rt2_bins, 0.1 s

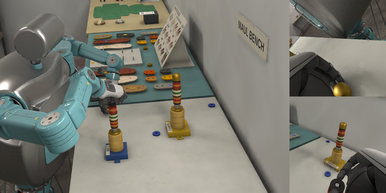R 376 42 214, -24 44 -86, 87 49 1, 13, tips 17 27 107, 17 65 108, 6 45 63. L 232 369 15, 0 0 -100, 10 99 0, 27, tips 16 -24 125, 21 -66 126, 4 -65 126. Base. Camera 844 -1277 902, -23 87 -43, 97 23 -5

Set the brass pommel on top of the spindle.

0 128 128 126 128 128 128 255 128 128 128 128 128 128 128 128 128 128 128 128 128 128 128 231 129 119 125 128 133 126 128 131 128 128 128 128
